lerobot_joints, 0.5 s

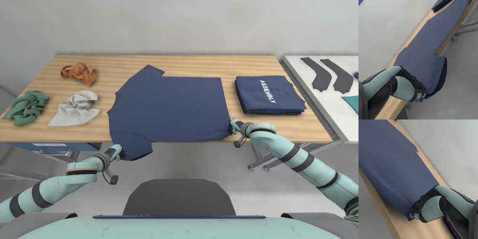R joints 8 53 -30 118 40 -63 52, 413 -254 834, 8 0 -100, 96 26 8, 0, tips 13 30 105, 18 41 105, 4 43 106. L joints -12 61 -32 139 21 -65 70, 286 250 839, 8 0 -100, -98 20 -8, 0, tips 11 -32 105, 18 -39 105, 4 -40 105. Torso joints 298. Base. Head 0 53. Camera 101 0 1414, 55 0 -84, 0 -100 0
{"right_j1.pos": 8.5, "right_j2.pos": 52.7, "right_j3.pos": -29.8, "right_j4.pos": 118.5, "right_j5.pos": 40.1, "right_j6.pos": -63.5, "right_j7.pos": 52.1, "right_grip.pos": 0, "right_thumb_x.pos": 12.7, "right_thumb_y.pos": 29.6, "right_thumb_z.pos": 105.1, "right_index_x.pos": 17.8, "right_index_y.pos": 40.9, "right_index_z.pos": 105.1, "right_middle_x.pos": 3.6, "right_middle_y.pos": 42.5, "right_middle_z.pos": 106.0, "left_j1.pos": -11.5, "left_j2.pos": 61.3, "left_j3.pos": -32.0, "left_j4.pos": 138.8, "left_j5.pos": 21.2, "left_j6.pos": -65.2, "left_j7.pos": 70.3, "left_grip.pos": 0, "left_thumb_x.pos": 11.5, "left_thumb_y.pos": -32.5, "left_thumb_z.pos": 104.9, "left_index_x.pos": 18.3, "left_index_y.pos": -39.4, "left_index_z.pos": 104.6, "left_middle_x.pos": 3.5, "left_middle_y.pos": -40.4, "left_middle_z.pos": 105.0, "t1.pos": 298.1, "forward.pos": 0.0, "left.pos": 0.0, "turn_left.pos": 0.0, "pan.pos": 0.0, "tilt.pos": 52.7}

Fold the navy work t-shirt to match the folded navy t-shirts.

{"right_j1.pos": 5.9, "right_j2.pos": 53.2, "right_j3.pos": -29.4, "right_j4.pos": 120.8, "right_j5.pos": 38.7, "right_j6.pos": -63.5, "right_j7.pos": 53.0, "right_grip.pos": 0, "right_thumb_x.pos": 16.6, "right_thumb_y.pos": 62.8, "right_thumb_z.pos": 88.4, "right_index_x.pos": 15.0, "right_index_y.pos": 19.8, "right_index_z.pos": 93.0, "right_middle_x.pos": 4.3, "right_middle_y.pos": 30.0, "right_middle_z.pos": 98.9, "left_j1.pos": -14.2, "left_j2.pos": 62.3, "left_j3.pos": -32.5, "left_j4.pos": 140.2, "left_j5.pos": 17.8, "left_j6.pos": -64.2, "left_j7.pos": 71.8, "left_grip.pos": 1, "left_thumb_x.pos": 17.0, "left_thumb_y.pos": -64.9, "left_thumb_z.pos": 87.6, "left_index_x.pos": 14.3, "left_index_y.pos": -19.7, "left_index_z.pos": 93.0, "left_middle_x.pos": 4.4, "left_middle_y.pos": -30.0, "left_middle_z.pos": 99.0, "t1.pos": 298.5, "forward.pos": 0.1, "left.pos": -0.2, "turn_left.pos": 0.0, "pan.pos": 0.0, "tilt.pos": 52.7}
